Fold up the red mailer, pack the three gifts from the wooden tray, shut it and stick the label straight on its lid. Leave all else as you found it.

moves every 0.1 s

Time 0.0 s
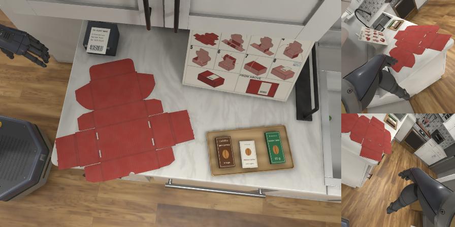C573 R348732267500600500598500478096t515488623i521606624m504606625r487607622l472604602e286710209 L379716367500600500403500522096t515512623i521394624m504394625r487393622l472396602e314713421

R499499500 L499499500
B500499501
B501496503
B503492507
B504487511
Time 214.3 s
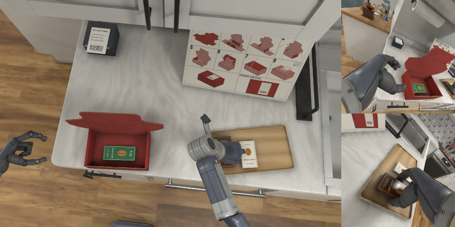C573 R550764297500600500600500508056t515511625i524581626m507581625r490541566l479539560e551712222 L396728294588547512515496401052t515487624i524420625m507419625r490460566l478461559e331745199

Rt500503500i500499500m500499500
Rt500509499i500498499m500498499r500500498l500500498
Rt501514499i499497500m500495499r500500497l501500497
Rt501512499i499496500
Rt501512499i499493500m500493499r500500497l501501497
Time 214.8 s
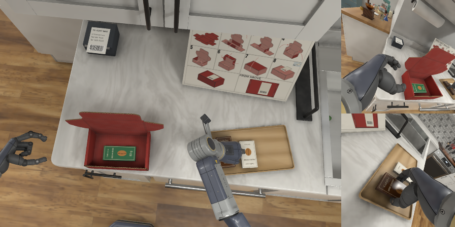C573 R550764297500600500600500508054t515513624i523581626m506581625r490541563l479539557e551712222 L396728294588547512515496401052t515487624i524420625m507419625r490460566l478461559e331745199

Rr500500497
R500496499501500500500l500500498
R496480498505499500500r500500497l500500498
R492464496509496499500e510488490
R488464495509490499500r500500497l500501498e512486487
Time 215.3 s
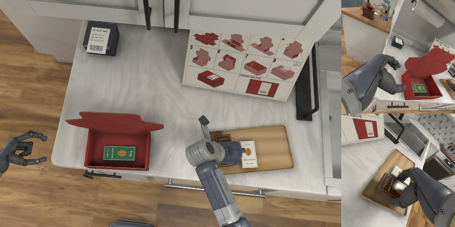C573 R548754297501600509599498513053t515512624i523580626m507580625r491540559l479540554e554710219 L396728294588547512515496401052t515487624i524420625m507419625r490460566l478461559e331745199

R486473495507485498500
R483479495505483498500r499501498l500501498
R480481496504483497500
R477483496505483497500
R475485495504482497500r500501499l500501499e505494492
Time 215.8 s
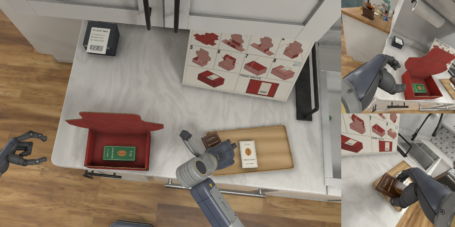C573 R537744296502598519590490543053t515512624i523580626m507580625r490541557l478541552e559706212 L396728294588547512515496401052t515487624i524420625m507419625r490460566l478461559e331745199

R472486494503482497500e505493493
R470488495503482496500e501495499
R467490495503482496500e500495501
R465491496502482496500
R463493496500483496500
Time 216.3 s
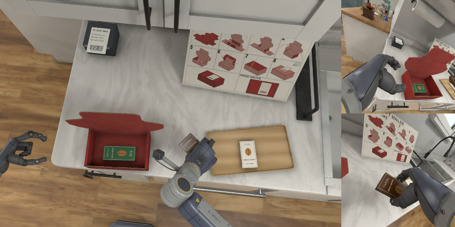C573 R519738294502597523569482570053t515512624i523580626m507580625r490542556l478542551e559703211 L396728294588547512515496401052t515487624i524420625m507419625r490460566l478461559e331745199

R462495496500483497500e495495510
R461496497499482497500e493494512
R460497497498482496500e490495516
R459498498498482496500e488495518
R458500499498482497500e488496518
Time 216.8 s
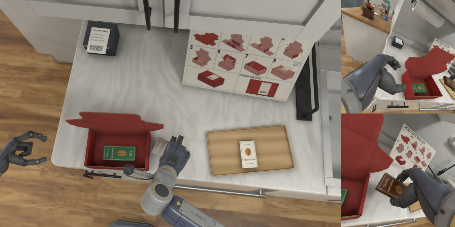C573 R497736293502598521540480589053t515512624i523580626m507580625r490542556l478542551e555700219 L396728294588547512515496401052t515487624i524420625m507419625r490460566l478461559e331745199

R457501499497482497500e485496520
R457502500496483497500e484497521
R458502502495483498500e481496522
R458504502495483498500e480499521
R455505503495488499500e472500526
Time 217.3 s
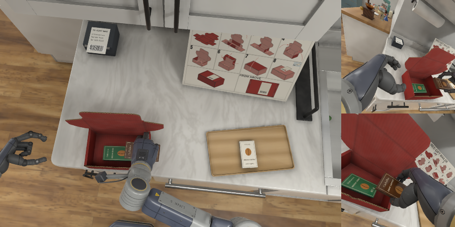C573 R473739294501599513509487599053t515512624i523580626m507580625r490542556l478542551e545698231 L396728294588547512515496401052t515487624i524420625m507419625r490460566l478461559e331745199

R452506505494493500500e464500530
R451508508493497501500e458500530
R453508509493499501500e457500527
R471505505495500500500e472500516
R492501500e490502505
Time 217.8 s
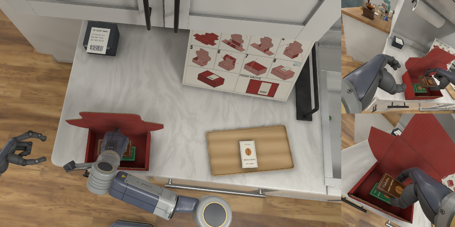C573 R451743298501600501504499600053t515512624i524580626m507580625r490542556l478542551e525698245 L395728294588546512515496401052t515487624i524420625m507419625r490460566l478461559e331745199

Re500502500
R503499498501500501500
R501501499
R500514499
R500528499
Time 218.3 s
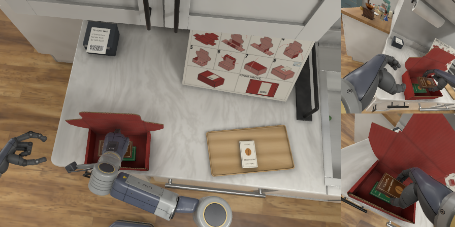C573 R451747297500600502504498600053t515512624i524580626m507580625r490542556l478542551e525700245 L396728294588547512515496401052t515487624i524420625m507419625r490460566l478461559e331745199

R502533499e500515499
R502530499
R501522499
R501515499
R501507499
